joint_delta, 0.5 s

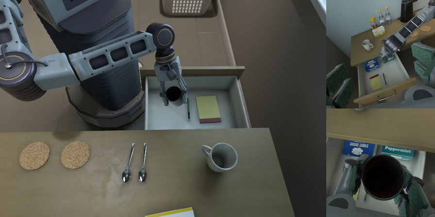R joints 82 26 -87 99 -130 90 124, 636 -45 262, 51 -15 -85, -70 -65 -30, 56. L joints 52 63 -1 133 -77 82 11, 426 197 631, 54 -66 -52, -78 -63 -2, 112. Torso joints 200. Camera 854 -367 908, -30 35 -89, 73 69 3

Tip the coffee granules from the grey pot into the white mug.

R507503594372552382436496 L500500501500500500500500
